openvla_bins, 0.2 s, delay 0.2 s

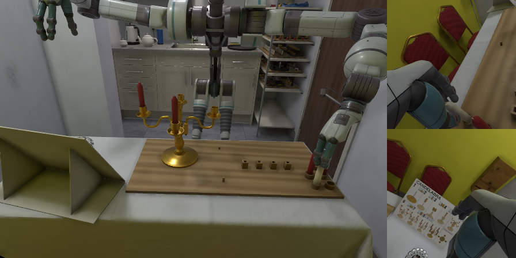R -470 -344 834, -1 89 46, -16 45 -88, 119, tips 21 -14 152, 30 130 154, 6 130 155. L 430 101 770, -1 89 46, 66 -34 67, 19, tips 22 -38 153, 34 -77 155, 9 -77 155. Base. Camera 565, 1 -89 -46

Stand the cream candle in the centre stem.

128 128 128 128 128 128 255 128 128 128 128 128 128 128 128 128 128 128 128 128 128 128 0 128 127 128 128 129 128 128 129 128 128 128 128
